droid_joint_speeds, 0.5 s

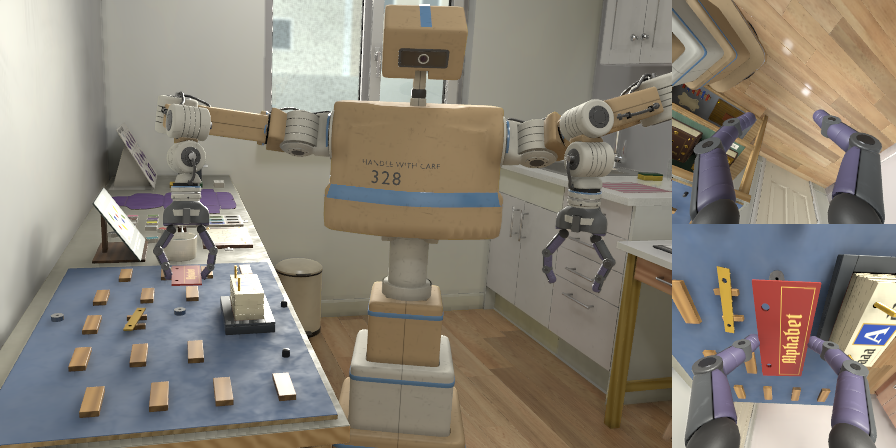R joints 120 75 -116 111 -79 3 16, 357 -455 117, 17 5 -98, -34 94 -1, 53, tips 0 -36 146, 0 34 147. L joints 127 46 -121 120 -74 18 40, 343 316 150, 0 0 -100, 51 86 0, 68, tips 0 43 146, 0 -42 147. Torso joints 489. Base. Camera 1571 -21 518, -97 -10 -22, -11 99 3

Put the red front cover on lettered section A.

[0.23, -0.42, -0.09, 0.84, 0.15, 0.03, 1.21, 0.69, 0.000, 0.000, 0.000, 0.000, 0.000, 0.000, -0.01, 0.00, 0.00, 0.00, 0.01, -0.01, 0.00, 0.46, 0.000, 0.000, 0.000, 0.000, 0.000, 0.000, 0.003, 0.000, 0.000, 0.000]
